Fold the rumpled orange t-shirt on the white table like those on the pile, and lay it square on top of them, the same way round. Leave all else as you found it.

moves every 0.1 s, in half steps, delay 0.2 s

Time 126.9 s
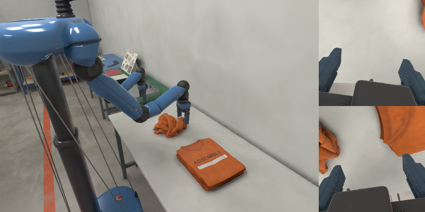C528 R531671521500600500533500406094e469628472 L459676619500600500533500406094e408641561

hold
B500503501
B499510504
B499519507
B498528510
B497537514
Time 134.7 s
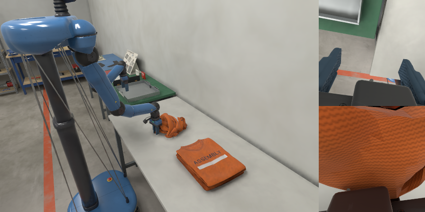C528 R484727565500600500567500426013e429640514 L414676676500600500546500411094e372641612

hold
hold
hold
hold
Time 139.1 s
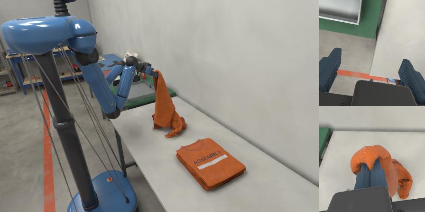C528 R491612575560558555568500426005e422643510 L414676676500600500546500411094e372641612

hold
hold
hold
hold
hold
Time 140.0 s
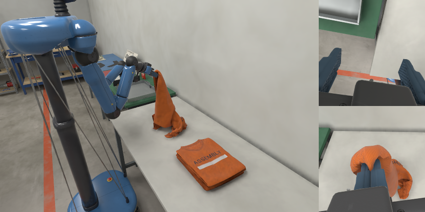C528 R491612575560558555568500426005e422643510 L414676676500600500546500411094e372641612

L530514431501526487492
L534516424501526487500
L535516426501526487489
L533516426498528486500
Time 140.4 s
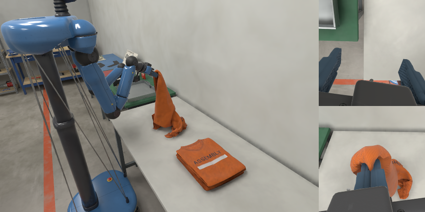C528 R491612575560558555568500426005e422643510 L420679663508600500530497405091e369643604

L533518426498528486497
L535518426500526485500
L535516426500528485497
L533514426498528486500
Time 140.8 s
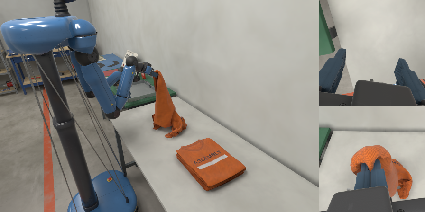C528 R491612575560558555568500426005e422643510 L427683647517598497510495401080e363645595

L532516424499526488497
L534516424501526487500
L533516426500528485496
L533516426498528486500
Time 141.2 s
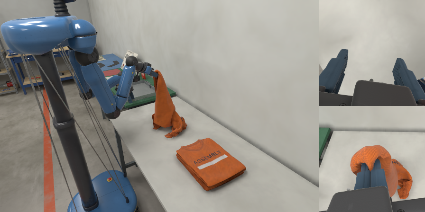C528 R491612575560558555568500426005e422643510 L435687630525596492488495401074e356645589

L532516424498526486497
L534516424500528485500
L532514429500526485500
L525510443499522490500
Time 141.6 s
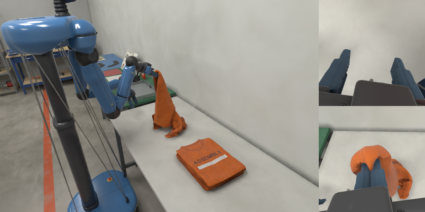C528 R491612575560558555568500426005e422643510 L442691613533593486467497405067e351645587

L519508457498516492500
L510504478
L502502493499502498500
hold
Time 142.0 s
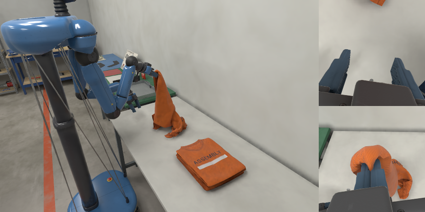C528 R491612575560558555568500426005e422643510 L447693601537591480454500411067e349645588

hold
hold
R504478505501502496500 L500488500499498498500
R508454512504504493500 L500478500498498494500
R512428519507506490500 L501468498496496493500
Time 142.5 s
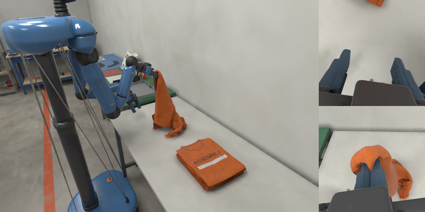C528 R491612575560558555568500426005e422643510 L447693601537591480453500411067e349645588

R515410525509508487500 L501460496495494491500
R516402527510510485500 L501454496497494490500
R516402527510510485500 L501454498497494488500
R516402527510508485500 L501454496495496489500
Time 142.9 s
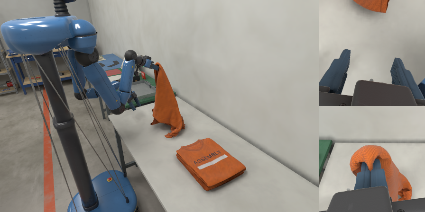C528 R493597579566551555564499423005e430639520 L447686600543588480456500410067e347644587

R515402525510508485500 L501456496495496489500
R515402525510508485500 L501456496495494489500
R515400525510508485500 L501454496495494489500
R516400527510510485500 L501454496495494491500
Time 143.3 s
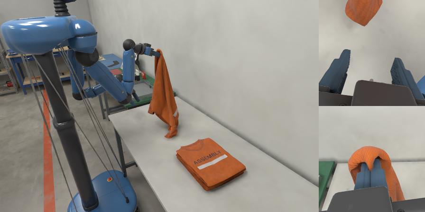C528 R497576585575539554559498419005e439630535 L448676600551583479460501408067e344644586

R515402525510510485500 L501454496495494491500
R515402525510508485500 L501454496497494488500
R515402525512508484500 L501454496497496488500
R513402525512508484500 L501454496495496489500
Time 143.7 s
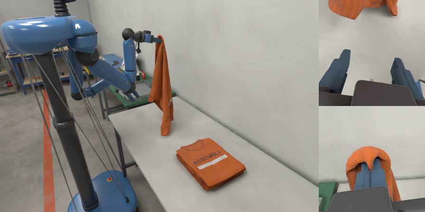C528 R501554591582526551553498415005e445618549 L448666599558579478465500406067e342643585

R513404523511508487500 L501456498495494489500
R511422518507506490500 L501464498498496492500
R508444512505504490500 L501474498498496494500
R504470505 L501486498
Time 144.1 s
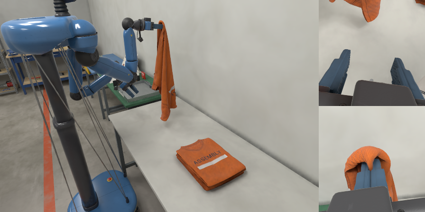C528 R504533596587513547548499412005e448604560 L448656598565573478468500405067e340643584

R500490500501502498500
R499500498
hold
hold
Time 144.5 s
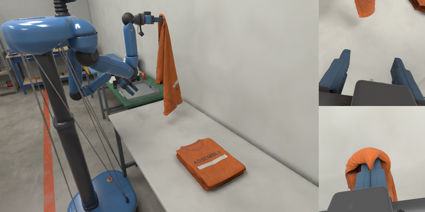C528 R505525598589509546546499411005e448600563 L448653598567571479470500405067e340643584

hold
hold
hold
hold
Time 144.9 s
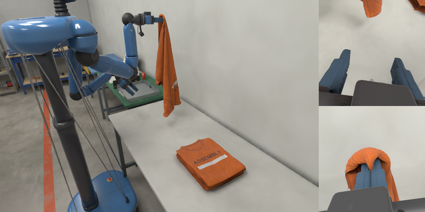C528 R505525598589509545546499411005e448600563 L448653598567571479470500405067e340643584

hold
hold
hold
hold
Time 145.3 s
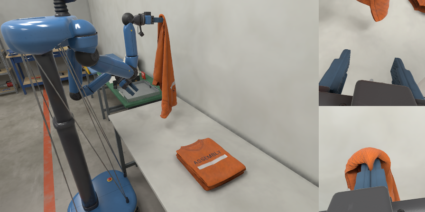C528 R505526598589509545546499411005e448600563 L448653598567571479470500405067e340643584

hold
hold
hold
hold
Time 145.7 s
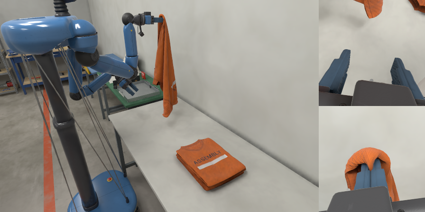C528 R505526598589509545546499411005e448600563 L448653598567571479470500405067e340643584

hold
hold
hold
hold
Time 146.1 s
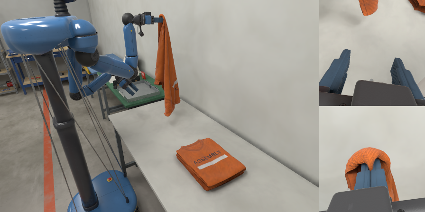C528 R505526598589509545546499411005e448600563 L448653598567571479470500405067e340643584

hold
hold
hold
hold
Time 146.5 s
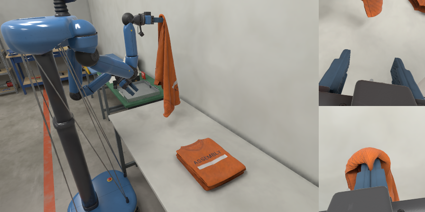C528 R505526598589509545546499411005e448600563 L448653598567571479470500405067e340643584

hold
hold
hold
hold
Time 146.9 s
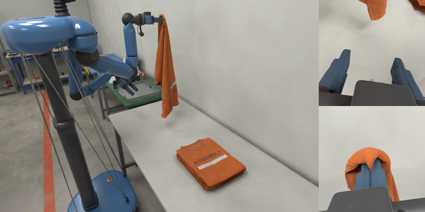C528 R505526598589509545546499411005e448600563 L448653598567571479470500405067e340643584

hold
hold
hold
hold
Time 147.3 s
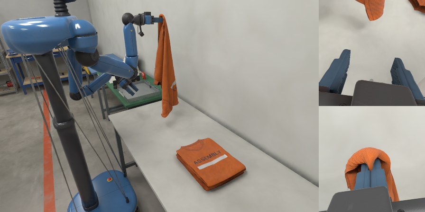C528 R505526598589509545546499411005e448600563 L448653598567571479470500405067e340643584

hold
hold
hold
hold
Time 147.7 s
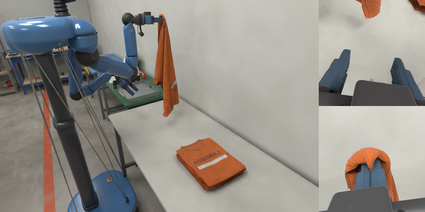C528 R505526598589509545546499411005e448600563 L448653598567571479470500405067e340643584

L501480510499502496500
L503458524497504490500
L504436536494504487500
L507420546493504483500
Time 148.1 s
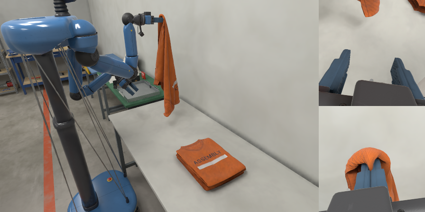C528 R505525598589509545546499411005e448600563 L448651599568570478470500405067e341643584

L506414550493506483500
L506412550495506483500
L506412550494506481500
L506416548493506481500
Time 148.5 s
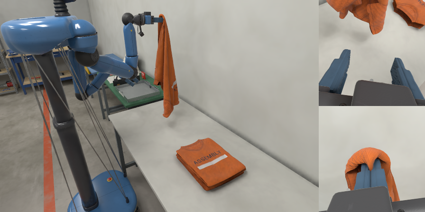C528 R505525598589509545546499411005e448600563 L450635608575560472466499406067e352645586

L505430540494506485500
L503450526497504490500
L502474514
L499492504499500498500
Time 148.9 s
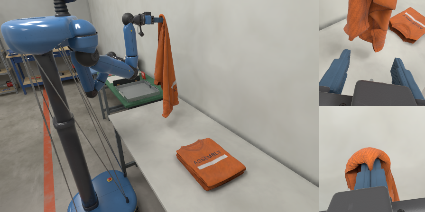C528 R505526598589509545546499411005e448600563 L451617619580549466462500408067e365645597

hold
hold
L499500498
hold
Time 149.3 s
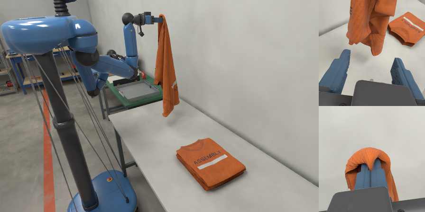C528 R505526598589509545546499411005e448600563 L451614621581547465461500408067e367644600

L501500498
hold
hold
hold
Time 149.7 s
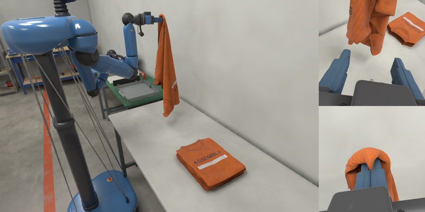C528 R505526598589509545546499411005e448600563 L451614620581547466461500408067e366644600

hold
hold
hold
hold
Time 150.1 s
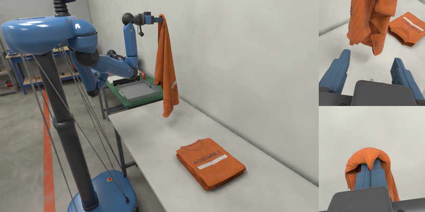C528 R505526598589509545546499411005e448600563 L451614620581547466461500408067e366644600

hold
hold
hold
hold
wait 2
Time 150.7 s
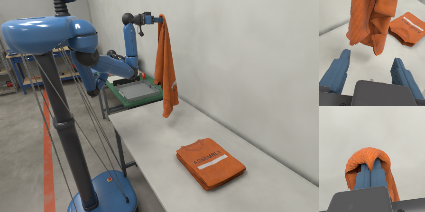C528 R505526598589509545546499411005e448600563 L451614620581547466461500408067e366644600

hold
hold
hold
hold
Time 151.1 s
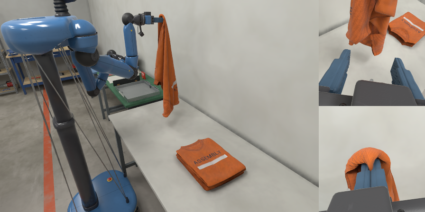C528 R505526598589509545546499411005e448600563 L451614620581547466461500408067e366644600

hold
hold
hold
L508506491498496494500
L520514484497494488500
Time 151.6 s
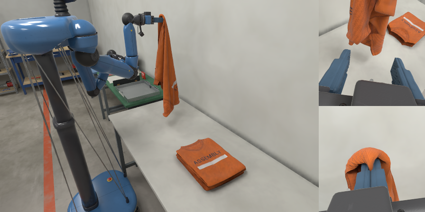C528 R505526598589509545546499411005e448600563 L451614620581547466461500408067e366644600

L532522472495490483500
L538526466493488477500
L541528463495486474500
L542530465495486474500
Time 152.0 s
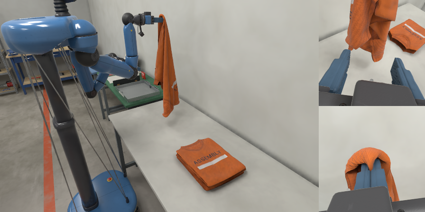C528 R506526598589509545546499411005e448600563 L456617617586540468465500406067e361645593

L540532466493486475500
L541532468493486475500
L541530468495486474500
L539530468495486474500
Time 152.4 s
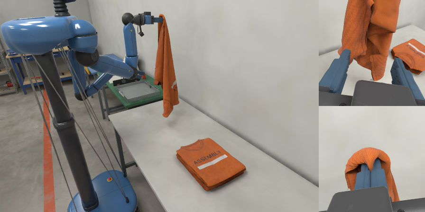C528 R505525598589509545546499411005e448600563 L465623609595521476475501403067e348644584

L530526473494488479500
L519516480496492487500
L509508489498496492500
L503502497
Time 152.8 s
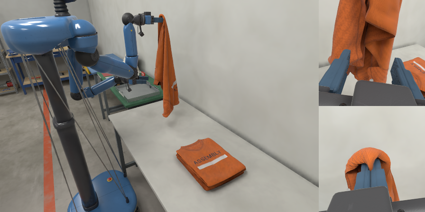C528 R505526598589509545546499411005e448600563 L473630602599503485485500401067e341643585

hold
hold
hold
hold
hold
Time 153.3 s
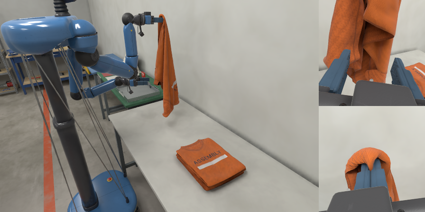C528 R505526598589509545546499411005e448600563 L475631601599500486486500401067e341643586

hold
L498498501
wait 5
L501498498494502500497
L503498497485504498500
L503498497476508496500
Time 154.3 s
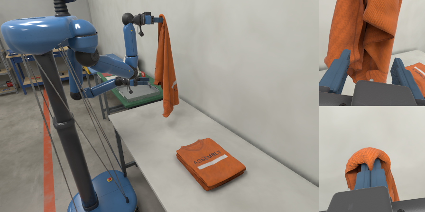C528 R505526598589509545546499411005e448600563 L474631601599500486486500401067e341643585

L505496496472512496497
L506494498470512496500
L506494498470512496500
L505496496467512495500
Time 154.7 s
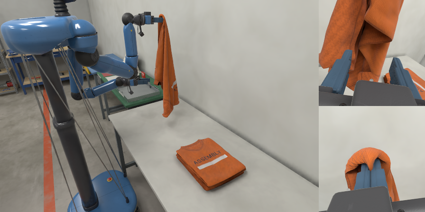C528 R505525598589509545546499411005e448600563 L475630600598495481481484403062e343644586

L505496496467512495497
L505494496469512494500
L505494496470512496500
L506496498470512496500
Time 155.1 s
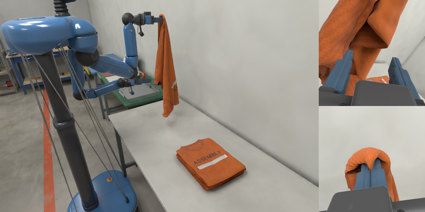C528 R505526598589509545546499411005e448600563 L477629600596487474471462412059e346644586

L506496498467512495500
L506494498467512495500
L506494498470512496496
L504494499470512496500
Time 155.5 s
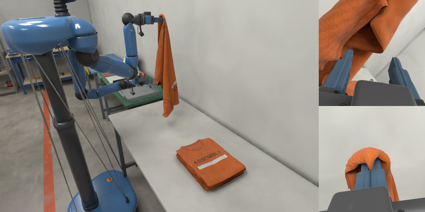C528 R505526598589509545546499411005e448600563 L478629599593477470462443427059e349645587

L504496499469512494495
L506496498469512494500
L506494498468512497500
L504494499468512497500
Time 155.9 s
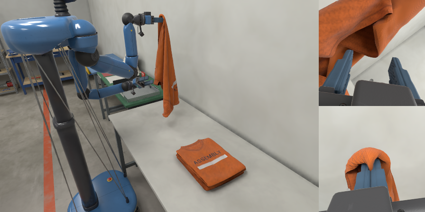C528 R505526598589509545546499411005e448600563 L479627599589466469454429446059e353645589

L504496501470512496497
L504494501469512494500
L504494501469512494500
L504496501470512496500
